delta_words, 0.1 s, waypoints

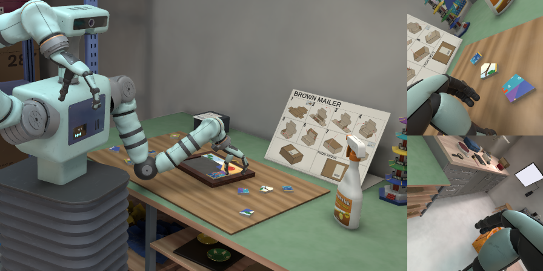R -267 339 1213, 0 100 0, 90 0 -44, 81, tips 13 -10 103, 18 89 104, 3 90 105. L 159 805 1965, 0 100 1, -99 0 -15, 48, tips 12 -9 105, 18 -70 105, 3 -70 105. Base. Camera 874, 2 32 95, 100 -5 0

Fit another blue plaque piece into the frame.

R away 1 tipaway 0 L right 19 down 8 near 38 cw 5 open 1t500501500i500499500m500500500 B500500500
